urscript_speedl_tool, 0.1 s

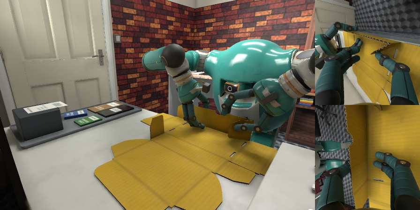R 150 225 545, 44 90 1, -67 34 -66, 33, tips 0 -27 146, 12 26 146, -12 21 145. L 210 183 452, -51 69 52, 48 72 -49, 35, tips 0 27 146, 12 -26 146, -12 -26 146. Base. Camera 252, 0 30 96, 100 2 0

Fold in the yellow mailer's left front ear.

speedl(in_tool([0.000, 0.000, 0.000, 0.00, 0.00, 0.00]), a=5) # right
rq_move(171) # right
set_thumb([0.000, 0.000, 0.000]) # right
set_index([0.000, 0.000, 0.000]) # right
set_middle([0.000, 0.000, 0.000]) # right
speedl(in_tool([0.077, -0.042, 0.037, 0.00, 0.00, 0.00]), a=5) # left
rq_move(185) # left
set_thumb([0.000, 0.000, 0.000]) # left
set_index([0.000, 0.000, 0.000]) # left
set_middle([0.000, 0.000, 0.000]) # left
set_base([0.000, 0.000, 0.00])
